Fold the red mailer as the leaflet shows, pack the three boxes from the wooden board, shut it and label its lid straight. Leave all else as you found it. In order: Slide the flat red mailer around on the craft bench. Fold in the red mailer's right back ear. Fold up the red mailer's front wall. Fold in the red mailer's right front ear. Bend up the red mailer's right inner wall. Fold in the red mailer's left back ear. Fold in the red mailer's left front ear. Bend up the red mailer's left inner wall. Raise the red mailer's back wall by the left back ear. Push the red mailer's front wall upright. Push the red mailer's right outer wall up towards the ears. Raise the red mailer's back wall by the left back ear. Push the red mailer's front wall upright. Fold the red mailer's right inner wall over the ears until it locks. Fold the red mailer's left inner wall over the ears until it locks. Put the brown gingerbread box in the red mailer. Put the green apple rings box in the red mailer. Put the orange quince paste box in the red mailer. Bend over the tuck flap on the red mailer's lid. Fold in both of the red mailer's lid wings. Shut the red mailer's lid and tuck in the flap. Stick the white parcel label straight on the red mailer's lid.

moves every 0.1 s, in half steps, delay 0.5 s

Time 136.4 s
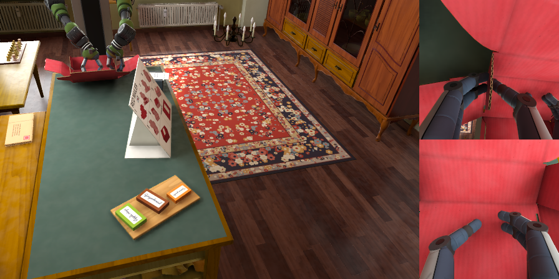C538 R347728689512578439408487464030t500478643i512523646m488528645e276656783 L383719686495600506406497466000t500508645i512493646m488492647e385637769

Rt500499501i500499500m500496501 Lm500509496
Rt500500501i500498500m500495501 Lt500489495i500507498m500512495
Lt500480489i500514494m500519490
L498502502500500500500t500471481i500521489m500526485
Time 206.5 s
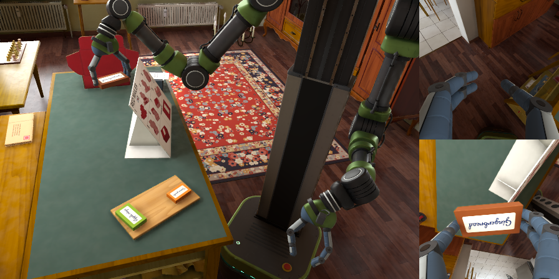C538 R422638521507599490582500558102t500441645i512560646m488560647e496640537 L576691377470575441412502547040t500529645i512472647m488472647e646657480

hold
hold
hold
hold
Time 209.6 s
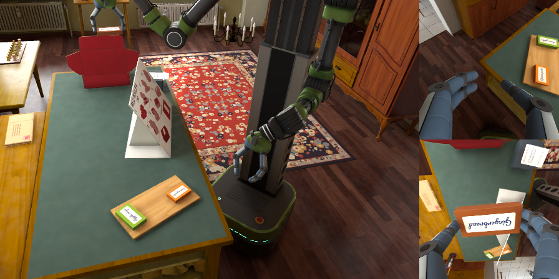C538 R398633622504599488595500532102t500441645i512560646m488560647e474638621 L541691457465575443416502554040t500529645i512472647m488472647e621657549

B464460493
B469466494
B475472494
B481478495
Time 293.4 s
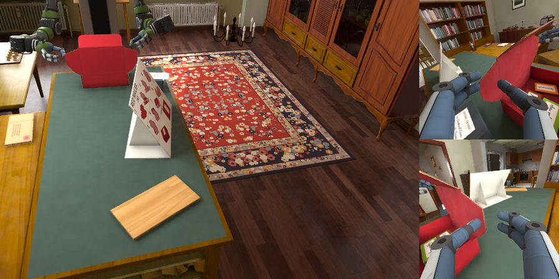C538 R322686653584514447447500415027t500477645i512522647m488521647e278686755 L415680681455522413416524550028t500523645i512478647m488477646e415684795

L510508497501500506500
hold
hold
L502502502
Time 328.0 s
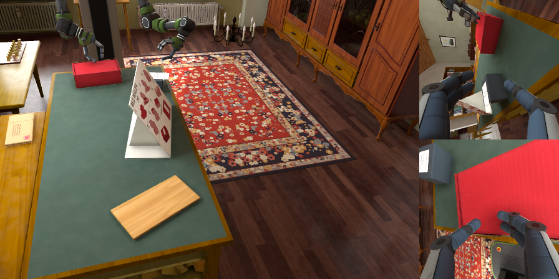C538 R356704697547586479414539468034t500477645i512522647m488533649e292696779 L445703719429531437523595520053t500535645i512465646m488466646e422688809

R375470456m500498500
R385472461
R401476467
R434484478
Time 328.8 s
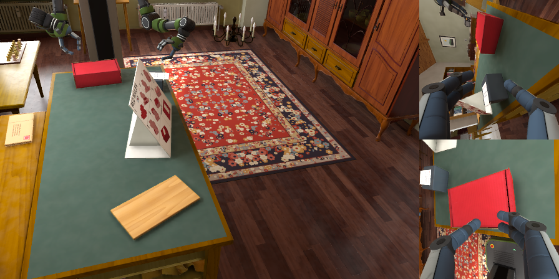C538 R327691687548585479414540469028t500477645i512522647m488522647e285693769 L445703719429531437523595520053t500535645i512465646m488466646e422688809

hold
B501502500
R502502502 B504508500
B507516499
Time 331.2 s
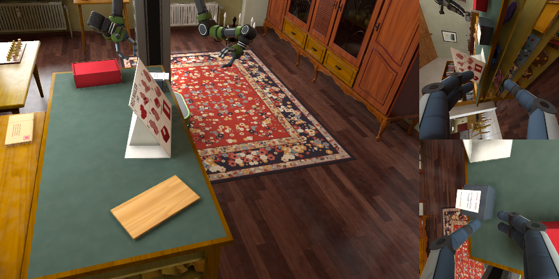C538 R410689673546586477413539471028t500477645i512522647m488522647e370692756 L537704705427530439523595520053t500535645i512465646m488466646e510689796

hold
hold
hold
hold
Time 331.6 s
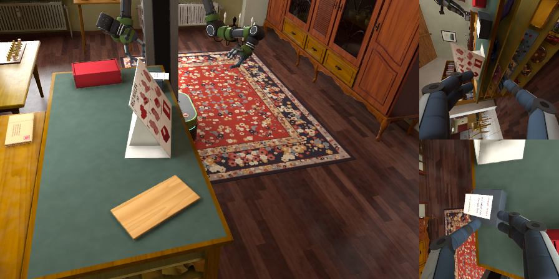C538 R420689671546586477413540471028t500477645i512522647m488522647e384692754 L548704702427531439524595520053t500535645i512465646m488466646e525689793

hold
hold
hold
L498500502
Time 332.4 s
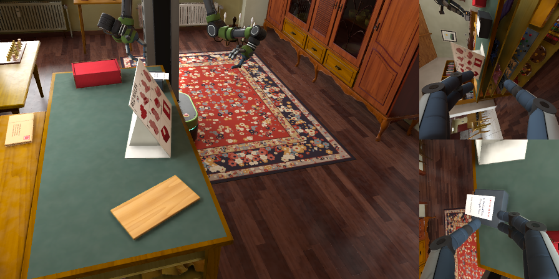C538 R421689671546586477413540471028t500477645i512522647m488522647e386692754 L549704702427531439524595520053t500535645i512465646m488466646e526689793

L438506474500514500500
L413508464500520500500
L403510459500522500500
L394512456500524500500
L384512451500528500500
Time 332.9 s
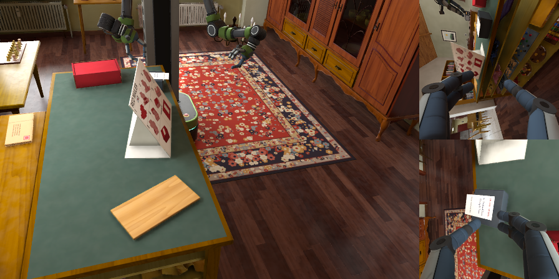C538 R421689671546586477413540471028t500477645i512522647m488522647e386692754 L548704702427531439524595520053t500535645i512465646m488466646e526689793

L382512451500528500500
L386512451500526500500
L390512454500526500500
L390512454500524500500
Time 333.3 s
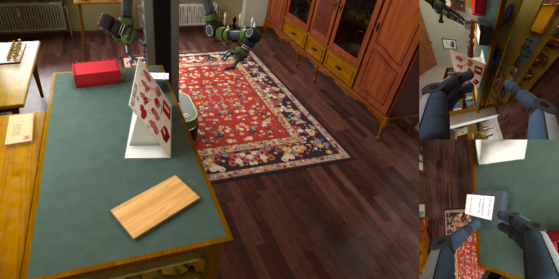C538 R421689671546586477413540471028t500477645i512522647m488522647e386692754 L536705696421531447525595517053t500535645i512465646m488466646e523689790

L392510456498524500500
L392510456498524500500
L386512451500526500500
L380512449500528500500
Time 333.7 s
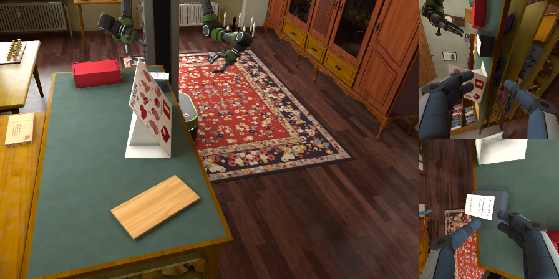C538 R421689671546586477413540471028t500477645i512522647m488522647e386692754 L518707689414531459528595514053t500535645i512465646m488466646e519688784

L382512449500528500500
L390510456500526500500
L397510458500524500500
L405510461500522498500
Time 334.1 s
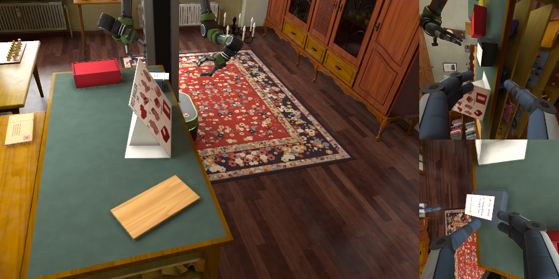C538 R421689671546586477413540471028t500477645i512522647m488522647e386692754 L501708682409531471529595509053t500535645i512465646m488466646e515685778

L430506472500516498500
hold
hold
hold
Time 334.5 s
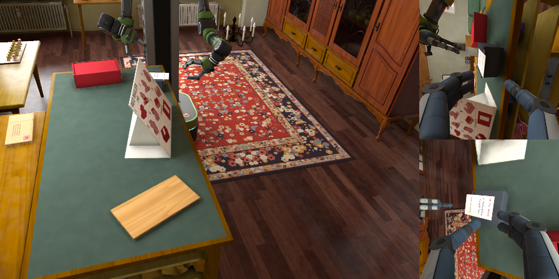C538 R421689671546586477413540471028t500477645i512522647m488522647e386692754 L481710673406530487530595505053t500535645i512465646m488466646e509678765

hold
hold
L500502502
hold
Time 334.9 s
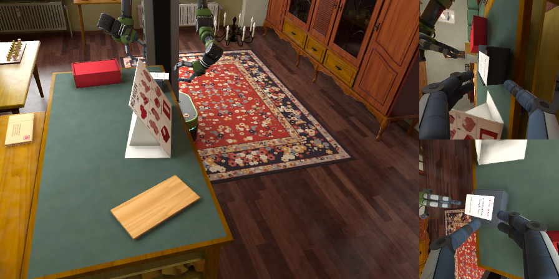C538 R421689671546586477413540471028t500477645i512522647m488522647e386692754 L472711670405531493531595503053t500535645i512465646m488466646e506673759

R500500502
hold
L500500502
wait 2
L478508500t500495500i500505500m500505500
L456516498
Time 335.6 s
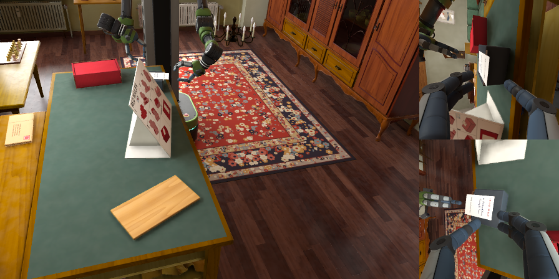C538 R421689671546586477413540471028t500477645i512522647m488522647e386692754 L472711670405531493531595503053t500535645i512465646m488466646e506673759

L442518497m500505500
L444516499t500495500i500505500m500505500
L448510497t500495500i500505500m500505500
L456506500m500505500
L468502499t500495500i500505500m500505500
Lt500495500i500504500m500505500
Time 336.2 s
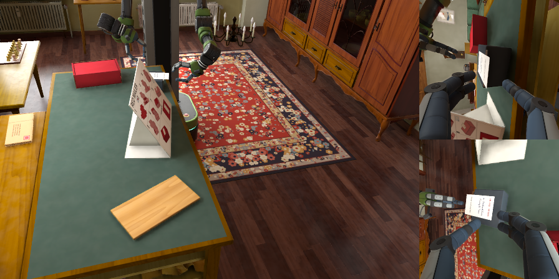C538 R421689671546586477413540471028t500477645i512522647m488522647e386692754 L467713669405531493531595503045t500531645i512470646m488470646e503673758

Li500504500m500505500
Lt500496500i500504500m500505500
Lt500496500i500504500m500505500
Lt500496500i500504500m500505500
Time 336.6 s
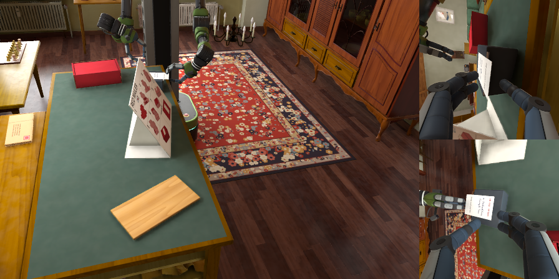C538 R421689671546586477413540471028t500477645i512522647m488522647e386692754 L460714669405531493531595503035t500527645i512474646m488475646e501673758

Lt500496500i500504500m500505500
Lt500496500i500504500m500505500
Lt500496500i500504500m500505500
Lt500496500i500504500m500505500
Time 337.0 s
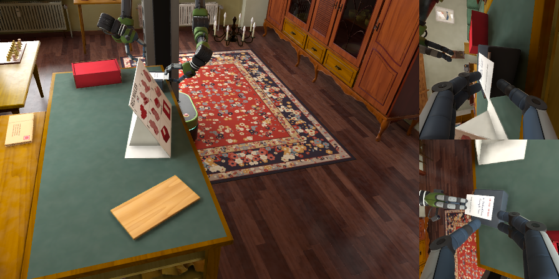C538 R421689671546586477413540471028t500477645i512522647m488522647e386692754 L458714669405531493531595503025t500521645i512479646m488480646e500673758

Lt500496500i500504500m500505500
Lt500496500i500504500m500505500
Lt500496500i500504500m500505500
Lt500496500i500504500m500505500
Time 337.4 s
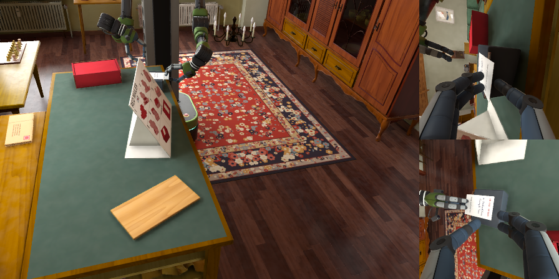C538 R421689671546586477413540471028t500477645i512522647m488522647e386692754 L458714669405531493531595503015t500517645i512483646m488486647e500673758

Lt500496500i500505500
Lt500495500i500505500m500500499
Li500505500m500500499
Lt500497498i500501499m500505498
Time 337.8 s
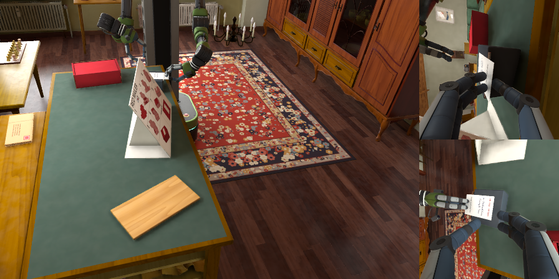C538 R421689671546586477413540471028t500477645i512522647m488522647e386692754 L458714669405531493531595503004t500511645i512488646m488492647e500673758

Lt500492496i500506497m500512496
Lt500486492i500511494m500516493
Lt500484491i500512494m500516493
hold
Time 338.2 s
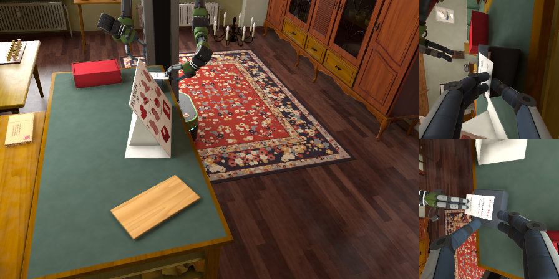C538 R421689671546586477413540471028t500477645i512522647m488522647e386692754 L459714669405531493531595503000t500508646i512492647m488491647e500673758

L502502502500502500500t500485492i500511495
hold
hold
L502504502500500500500
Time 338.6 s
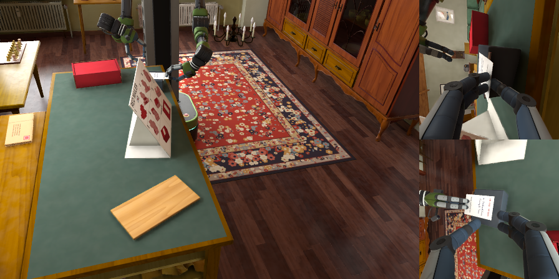C538 R421689671546586477413540471028t500477645i512522647m488522647e386692754 L458713669405531493531595503000t500508645i512493646m488493647e500673758

Lt500486493
hold
L502500502
L502490502
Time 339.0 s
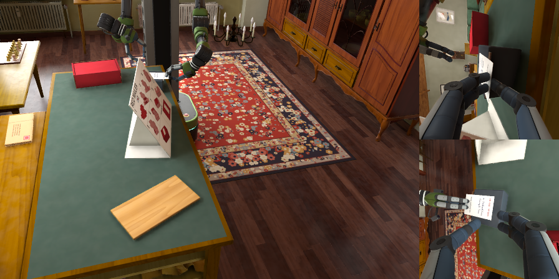C538 R421689671546586477413540471028t500477645i512522647m488522647e386692754 L458713669405531494531595502000t500507644i512494645m488494647e500673758

L500478502
L500468502
L500460502
L502458502
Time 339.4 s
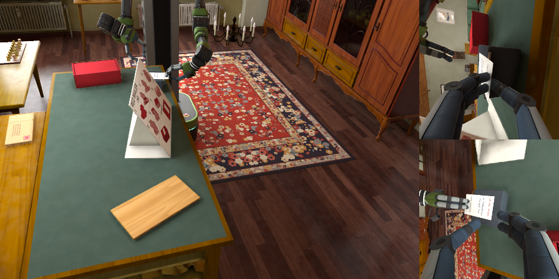C538 R421689671546586477413540471028t500477645i512522647m488522647e386692754 L458714669405531494531595502000t500507644i512494645m488494647e500673758

L504456502
L502456504
L502452502
L504442502
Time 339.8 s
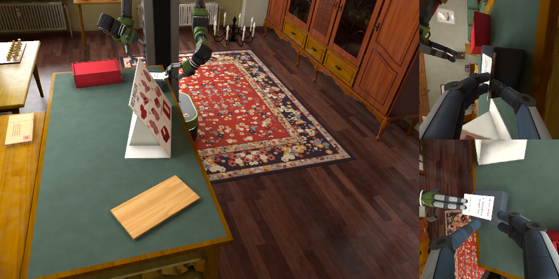C538 R421689671546586477413540471028t500477645i512522647m488522647e386692754 L458710669405531494531595502000t500507644i512494645m488495647e500673758

L506434503
L508430503
L508432505
L506450503
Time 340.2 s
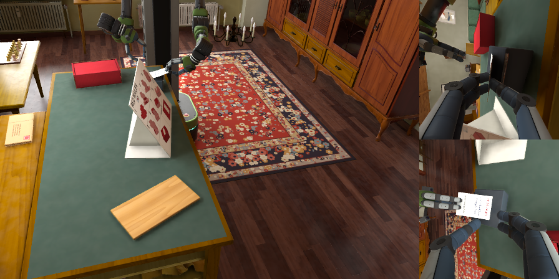C538 R421689671546586477413540471028t500477645i512522647m488522647e386692754 L458704669405531493531595502000t500506644i512494645m488495647e500673758

hold
hold
hold
hold
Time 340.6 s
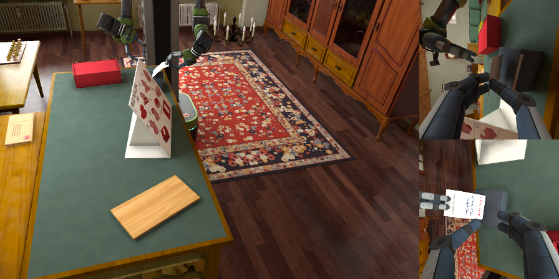C538 R421689671546586477413540471028t500477645i512522647m488522647e386692754 L459694669405531493531595502000t500506644i512494645m488495647e500673758

hold
hold
hold
L502500504
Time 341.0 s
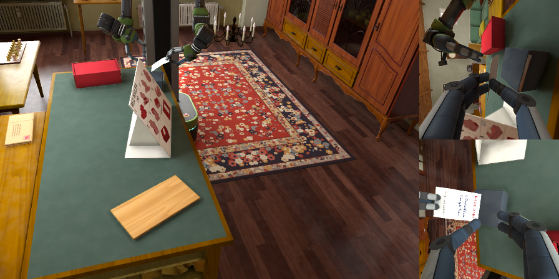C538 R421689671546586477413540471028t500477645i512522647m488522647e386692754 L459689669405531494531595502000t500506644i512494645m488495647e500672757

hold
hold
hold
hold
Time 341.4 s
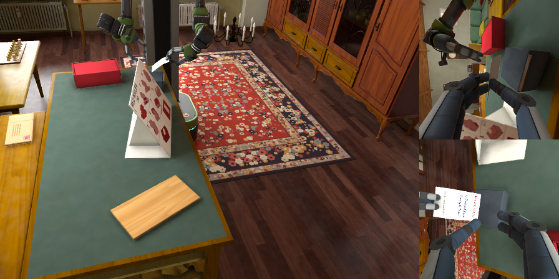C538 R421689671546586477413540471028t500477645i512522647m488522647e386692754 L460689669405531494531595502000t500506644i512494645m488495647e500671757

B498496500
B494489500
B490480499
B486472498
B481465498
B477458498
B474452498
B472447498
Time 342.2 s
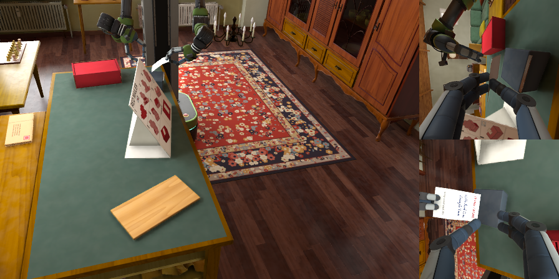C538 R420689671546586477413539471028t500477645i512522647m488522647e384692754 L459689669405531494531595502000t500506644i512494645m488495647e498672758

B470442498
B468439497
B467436497
B466435496
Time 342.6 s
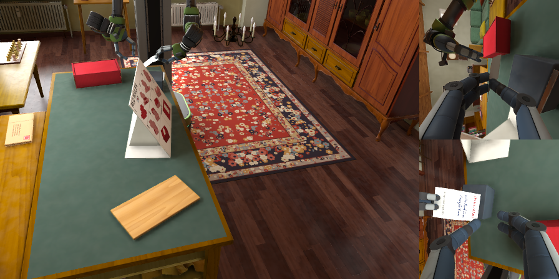C538 R403689675546586477413540472028t500477645i512522647m488522647e368692758 L442689672405531494531595502000t500506644i512494645m488495647e483672760

B466435497
Lt500487494i500511495m500515493 B466437498
B467438497
B468440497
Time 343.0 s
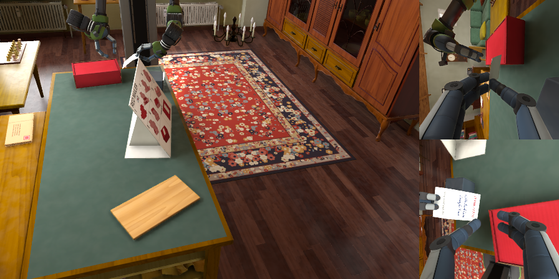C538 R369690680547585477413541473028t500477645i512522647m488522647e335692765 L408689677405532495532595502000t500506644i512494645m488495647e450672767

B470444497
B473449498
B476455498
B480461498
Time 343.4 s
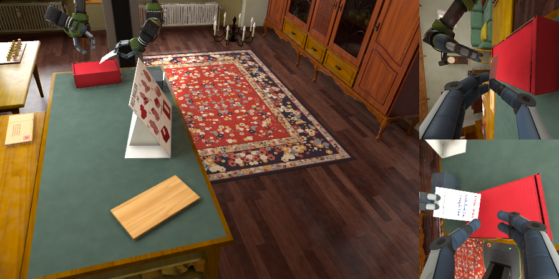C538 R343689688546586476412539473028t500477645i512522647m488522647e306692772 L382689685405531495531595502000t500507644i512494646m488495647e422672773

B484469498
B488476499
B492484499
hold
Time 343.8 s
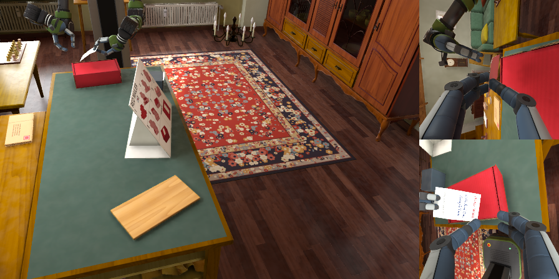C538 R317689693546585476412540474028t500477645i512522647m488522647e287692777 L356689689405531496531595501000t500507644i512494646m488495647e402672777

R504500502
hold
hold
hold
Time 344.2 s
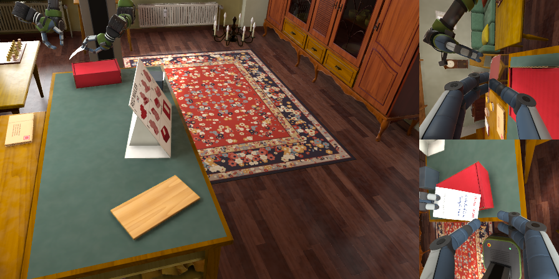C538 R301689696546585476412540474028t500477645i512522647m488522647e270692781 L340689693405531497531595501000t500507644i512494646m488495647e385672781

hold
hold
hold
hold
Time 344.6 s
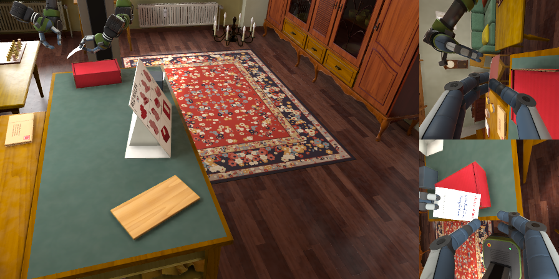C538 R301689696546586476412540474028t500477645i512522647m488522647e270692781 L340689693405531497531595501000t500507644i512494646m488495647e385672781

hold
L502500502
hold
hold
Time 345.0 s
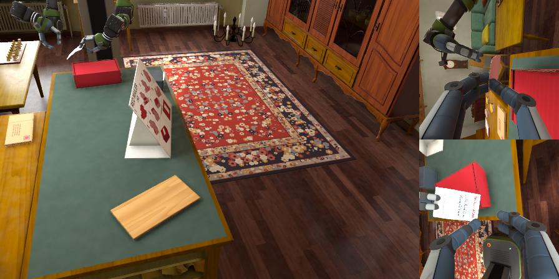C538 R300689697546585475412540474028t500477645i512522647m488522647e270692781 L339689693405531497531595501000t500507644i512494646m488495647e385672781

hold
R503502492 L504500504500488498500
R504502480 L506498505500474496500
R505504470 L507498507503462492500
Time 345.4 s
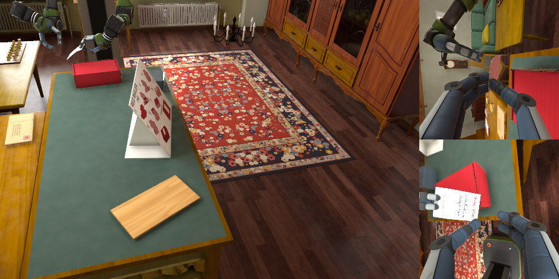C538 R300689696546586476412540474028t500477645i512522647m488522647e270692781 L339689693405531497531595501000t500507644i512494646m488495647e385672781

R505504466 L509496507503454492500
R505506464 L509496507505450490500t500488494i500512494m500515492
R507506463 L510496505505448492500
R516508461 L510494505505448492500
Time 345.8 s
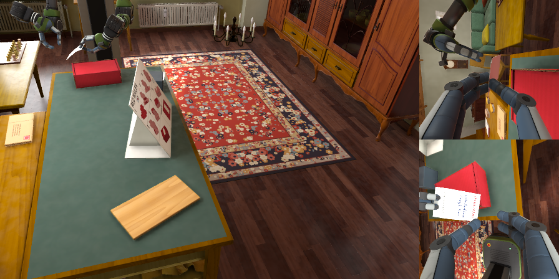C538 R300689696546586476412540474028t500477645i512522647m488522647e270691780 L339689693405532495531595502000t500507644i512494646m488495647e385674782

R522508462 L512496505505448492500
R528508460500498500500 L510494505503448490500
R532508463 L510496505503448492500
R534508463 L508494505501448492500
